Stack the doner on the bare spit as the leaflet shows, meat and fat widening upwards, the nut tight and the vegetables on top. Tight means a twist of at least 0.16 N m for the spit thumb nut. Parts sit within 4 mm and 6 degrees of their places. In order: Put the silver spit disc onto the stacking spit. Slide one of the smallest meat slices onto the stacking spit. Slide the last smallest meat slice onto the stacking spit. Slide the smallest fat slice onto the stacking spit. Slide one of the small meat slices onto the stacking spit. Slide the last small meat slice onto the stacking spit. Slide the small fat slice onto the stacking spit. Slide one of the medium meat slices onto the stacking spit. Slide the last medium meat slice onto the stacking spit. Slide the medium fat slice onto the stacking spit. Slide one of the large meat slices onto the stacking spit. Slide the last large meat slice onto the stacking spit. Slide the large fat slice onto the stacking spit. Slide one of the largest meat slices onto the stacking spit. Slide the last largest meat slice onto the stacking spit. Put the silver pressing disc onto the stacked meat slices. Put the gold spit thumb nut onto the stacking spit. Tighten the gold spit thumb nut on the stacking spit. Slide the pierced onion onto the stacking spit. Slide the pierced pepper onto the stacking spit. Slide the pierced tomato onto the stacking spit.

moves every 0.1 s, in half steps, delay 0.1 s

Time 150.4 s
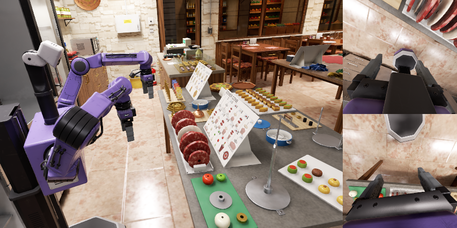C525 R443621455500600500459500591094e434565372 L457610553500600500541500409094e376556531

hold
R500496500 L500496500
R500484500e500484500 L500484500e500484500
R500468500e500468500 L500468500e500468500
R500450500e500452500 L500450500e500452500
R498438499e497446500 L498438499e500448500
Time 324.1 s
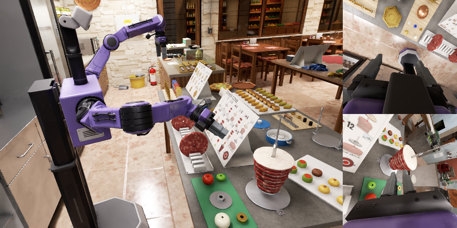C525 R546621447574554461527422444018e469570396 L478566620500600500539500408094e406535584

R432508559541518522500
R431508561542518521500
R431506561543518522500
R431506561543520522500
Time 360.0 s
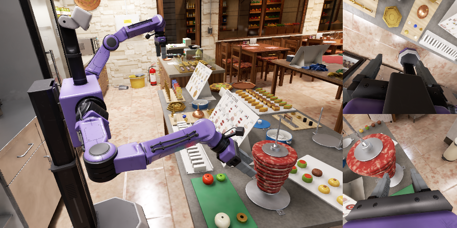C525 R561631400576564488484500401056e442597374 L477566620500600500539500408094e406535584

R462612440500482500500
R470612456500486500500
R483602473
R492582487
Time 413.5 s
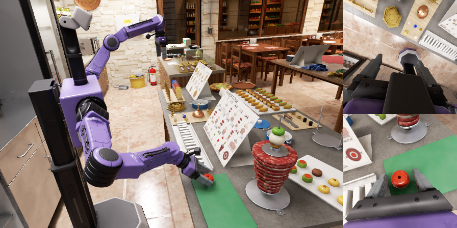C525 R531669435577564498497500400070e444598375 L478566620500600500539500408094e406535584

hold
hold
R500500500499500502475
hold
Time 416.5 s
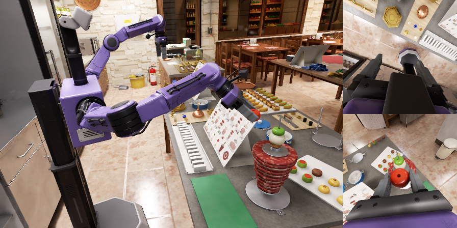C525 R571589423571565474466499406049e463567391 L478566620500600500539500408094e406535584

R532494491500504497500
R512498494
L498498499
hold
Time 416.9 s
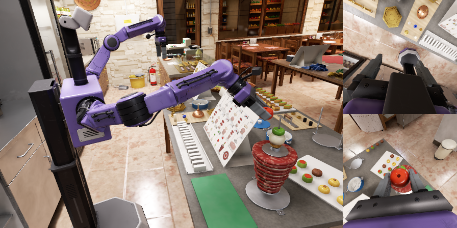C525 R579587421571565471463500407049e467565397 L478566620500600500538500408094e406535584

hold
hold
hold
R505488496
R513478492
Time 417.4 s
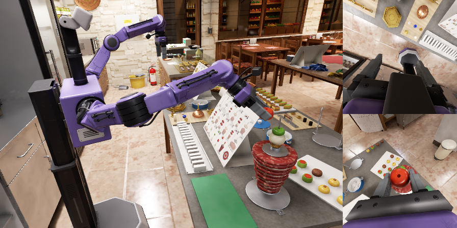C525 R579587421571565471463500407049e467565396 L478566620500600500539500408094e406535584

R529472487
R542476484
R550484479
R550492479
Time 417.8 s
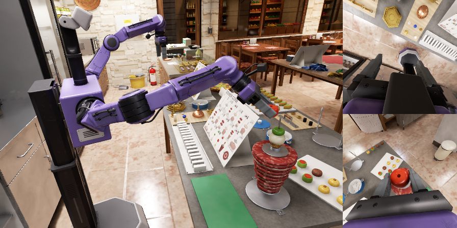C525 R583584419570565471463500407049e469563400 L478566620500600500539500408094e406535584

R535504486
R519510491
R507516498
R501520498
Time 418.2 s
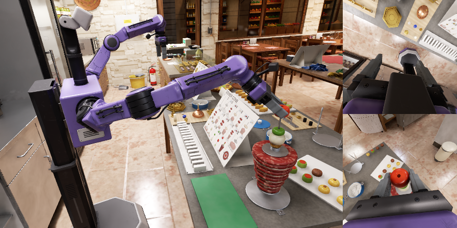C525 R590584416571565471463500407049e473563405 L478566620500600500538500408094e406535584

R500528500
R500536500
R500542500
R497544500
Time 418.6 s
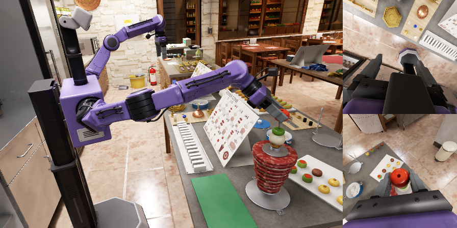C525 R590588416571564471463500407049e473565404 L478566620500600500538500408094e406535584

R497538500
R498530499500500500514
R500518500502500501513
hold
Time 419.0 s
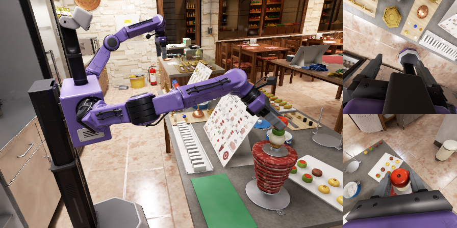C525 R590595416571564471463500407049e473567402 L478566620500600500539500408094e406535584

hold
hold
hold
R489494505
R478488509
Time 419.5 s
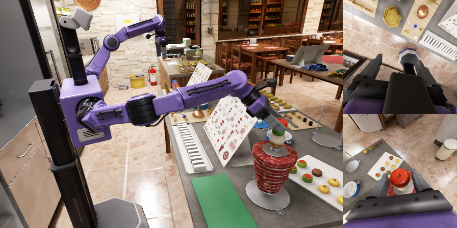C525 R590596416571565472463500407062e473568402 L478566620500600500539500408094e406535584

R458478516
R441470523500500500532
R422464532
R408464537
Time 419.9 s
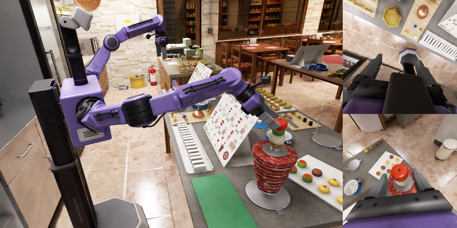C525 R583592419571565472463500407093e468566397 L478566620500600500538500408094e406535584

R400466541
R398468542
R400470541
R408474537
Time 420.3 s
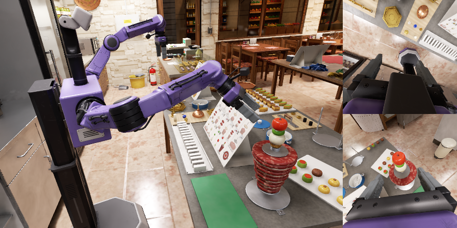C525 R568587425571564472463500407094e463566391 L478566620500600500539500408094e406535584

R430480528
R451488519
R476494509
hold
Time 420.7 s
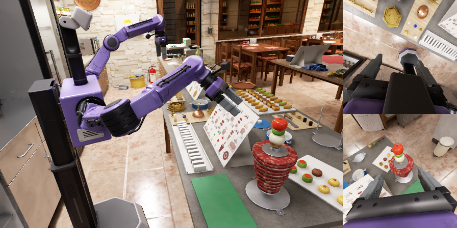C525 R555583430571564472463500407094e458567387 L478566620500600500539500408094e406535584

hold
hold
hold
hold
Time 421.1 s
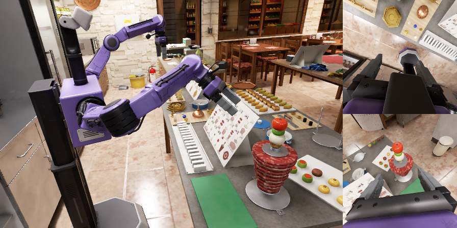C525 R554583431571565472463500407094e458566387 L478566620500600500539500408094e406535584

hold
hold
hold
hold
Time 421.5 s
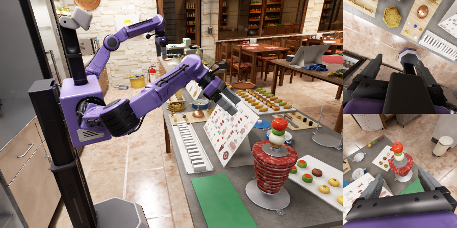C525 R554583431571565472463500407094e458566387 L478566620500600500539500408094e406535584

done
